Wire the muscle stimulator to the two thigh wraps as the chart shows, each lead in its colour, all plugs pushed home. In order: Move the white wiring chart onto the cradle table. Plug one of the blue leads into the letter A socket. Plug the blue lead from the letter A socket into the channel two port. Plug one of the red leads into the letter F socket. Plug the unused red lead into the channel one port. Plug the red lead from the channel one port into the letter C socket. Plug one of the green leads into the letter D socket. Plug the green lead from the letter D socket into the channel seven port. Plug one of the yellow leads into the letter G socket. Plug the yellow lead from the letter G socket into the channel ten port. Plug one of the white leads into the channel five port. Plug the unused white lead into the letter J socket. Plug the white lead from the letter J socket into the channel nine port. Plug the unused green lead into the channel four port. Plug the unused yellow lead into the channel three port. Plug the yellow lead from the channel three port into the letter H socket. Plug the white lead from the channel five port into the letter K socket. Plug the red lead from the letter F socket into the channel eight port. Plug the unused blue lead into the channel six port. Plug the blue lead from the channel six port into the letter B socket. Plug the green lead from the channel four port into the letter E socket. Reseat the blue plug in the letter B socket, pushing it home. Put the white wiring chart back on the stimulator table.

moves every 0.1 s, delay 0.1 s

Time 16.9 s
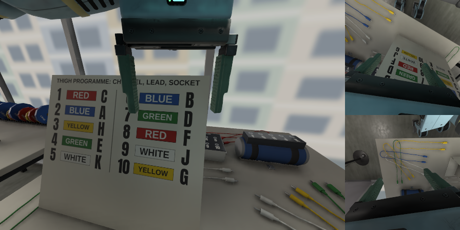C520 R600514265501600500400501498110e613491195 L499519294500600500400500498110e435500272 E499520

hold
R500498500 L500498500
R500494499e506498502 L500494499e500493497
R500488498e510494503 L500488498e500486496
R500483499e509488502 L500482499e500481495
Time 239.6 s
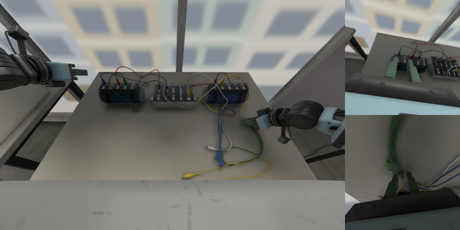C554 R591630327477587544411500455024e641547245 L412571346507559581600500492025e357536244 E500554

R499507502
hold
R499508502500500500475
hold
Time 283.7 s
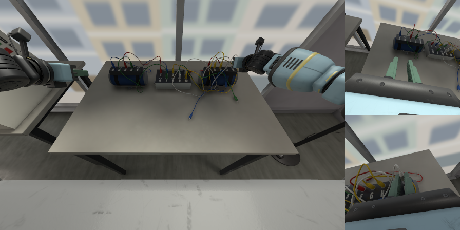C554 R588597406500549587600500500011e610550287 L412572346507559581600500492025e357536244 E500554

R500505501
R499504502
R499504502
R500504501
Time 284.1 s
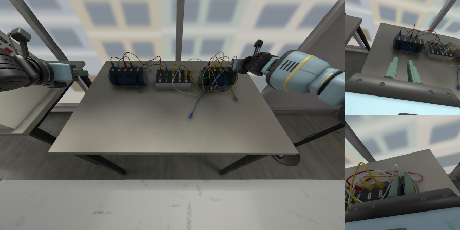C554 R588599407499549587600500501011e609551287 L412572346507559581600500492025e357536244 E500554

R500505500
R500506500
R500508501
R500511501
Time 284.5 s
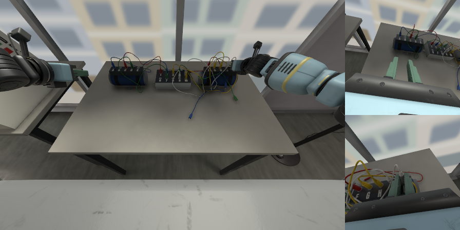C554 R588601407500548587600500500011e609553288 L412572346507559581600500492025e357536244 E500554

R500512501
R500514501
R500517501
R500520501
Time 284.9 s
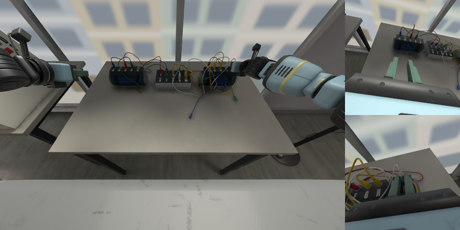C554 R588602407500547588600500500011e609555288 L412572347507559581600500492025e357536245 E500554

R500524501
R500527501497500500500
R500527501
hold
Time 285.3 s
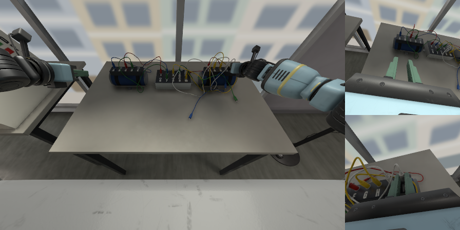C554 R588604408500545590600500500012e609557289 L412572347507559581600500492025e358536246 E500554

hold
hold
hold
R499511501496500500500
R499500500
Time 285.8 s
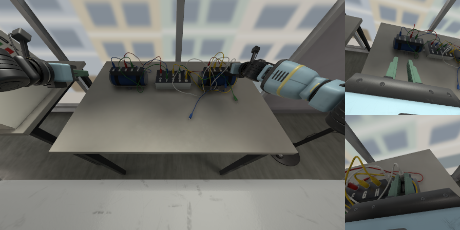C554 R588604408500545590600500500011e609557289 L412572347507559581600500492025e358536246 E500554

R499498500497500501500
hold
hold
hold
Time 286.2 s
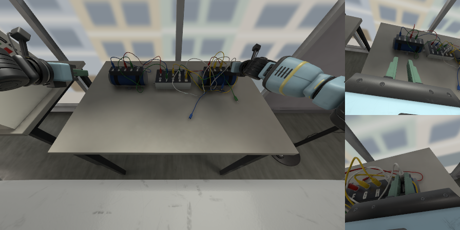C554 R588603407500547588600500499011e609555287 L412572346507559581600500492025e357536244 E500554

hold
hold
hold
hold
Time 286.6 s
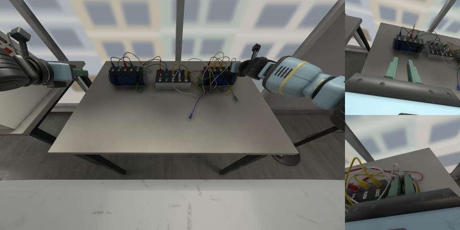C554 R588603407500547588600500500011e608555287 L412572346507559581600500492025e357536244 E500554

hold
hold
hold
R500500500
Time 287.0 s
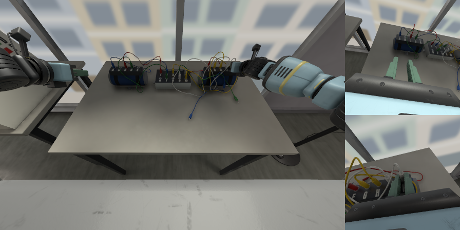C554 R588603407500547588600500500011e608555287 L412572346507559581600500492025e357536244 E500554

R500501500500500500510
R500501500500501500508
hold
hold
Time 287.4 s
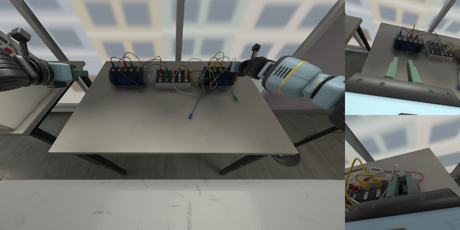C554 R588603407501547588600500499019e608555288 L412572346507559581600500492025e357536244 E500554

R501501499
R501498500
R501493500499500500500
R500489501498500500500e499486501
R499488501498500500500e498485503
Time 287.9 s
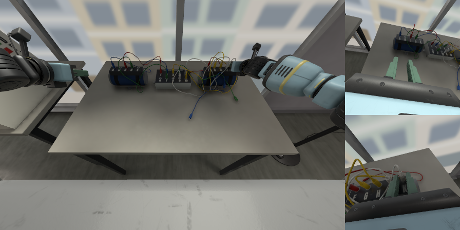C554 R588601407501548588600500499019e609554288 L412572346507559581600500492025e357536244 E500554

R499489501
R500492501499500500500
R501495501
R500498500
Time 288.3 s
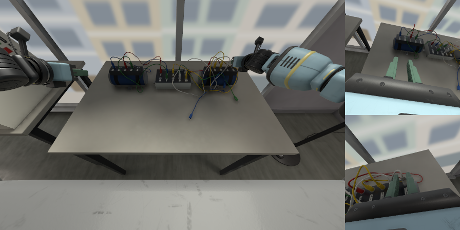C554 R588597407501549587600500499019e608549288 L412572346507559581600500492025e357536244 E500554

hold
hold
R500500500500500500487
hold
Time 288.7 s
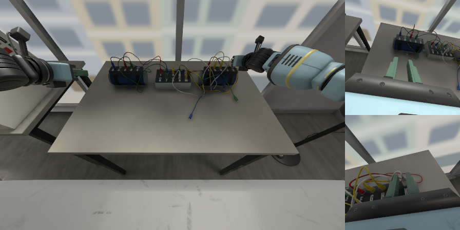C554 R588596407501550587600500499019e608548288 L412572346507559581600500492025e357536244 E500554

hold
hold
hold
hold
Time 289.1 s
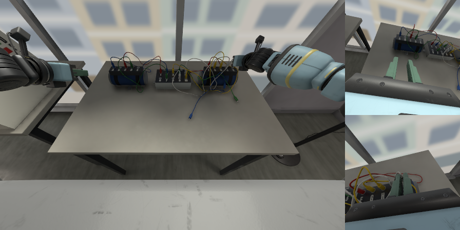C554 R588596407501550587600500499006e608548288 L412572346507559581600500492025e357536244 E500554

hold
hold
R500502501
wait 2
R500503500
R500504500
R500507500
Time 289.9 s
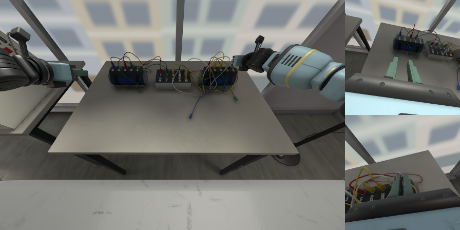C554 R588596408501549587600500499006e608548288 L412572346507559581600500492025e357536244 E500554

R500510500
R500514500
R500516501
R500520500
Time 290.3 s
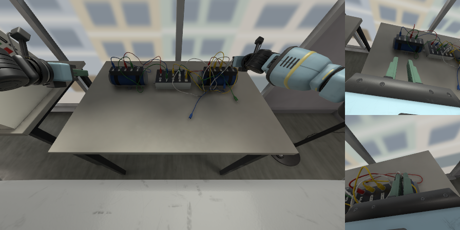C554 R588596408501548588600500499006e608550289 L412572346507559581600500492025e357536245 E500554

R500524500
R500528500
R500532500
R500536501
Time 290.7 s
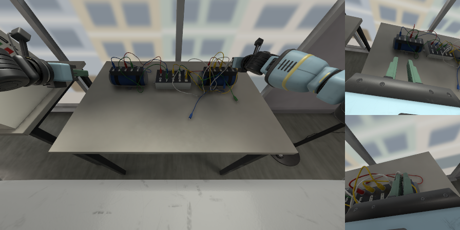C554 R588597409501546589600500499006e608551289 L412572347507559581600500492025e358536245 E500554

R500540500
hold
hold
hold
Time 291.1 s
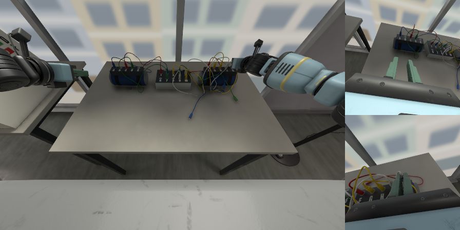C554 R589597410501544590600500499007e608553290 L412572347507558581600500492025e358536246 E500554

R500540500
hold
hold
R500522499
R500507499491500500515
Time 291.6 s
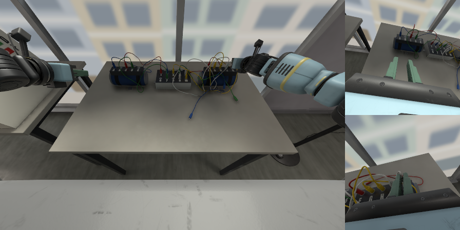C554 R589597410501543590600500499007e609553290 L412572347507558581600500492025e358536246 E500554

R500504500
hold
R499498500
R499497498
